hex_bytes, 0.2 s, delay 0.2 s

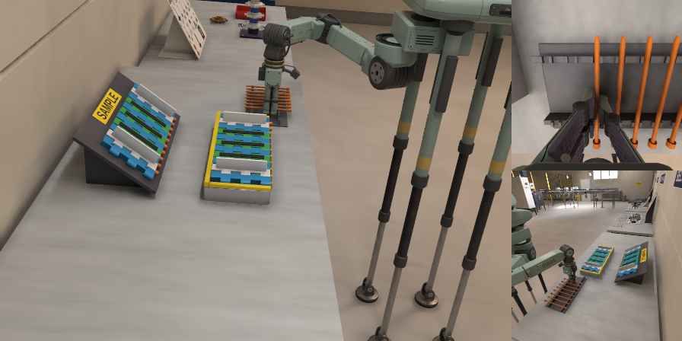R 102 739 1840, 0 100 0, 2 0 100, 4. Base. Camera 769, 3 47 88, 100 -7 0

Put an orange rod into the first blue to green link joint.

8007FA704800800800FFF800800800
